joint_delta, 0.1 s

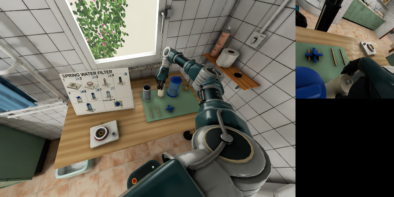R joints 63 54 -63 51 105 -106 -123, 507 -403 123, 0 0 -100, -50 87 0, 41, tips 15 20 124, 24 76 125, 6 75 125, -10 40 59, -21 40 53. Torso joints 806. Base. Head -31 53. Camera 117 -44 658, 51 -31 -80, -51 -86 0

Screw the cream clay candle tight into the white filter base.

R500501500501500499501485t502527493i498485497m500486496r500501498l500501499 B500500500
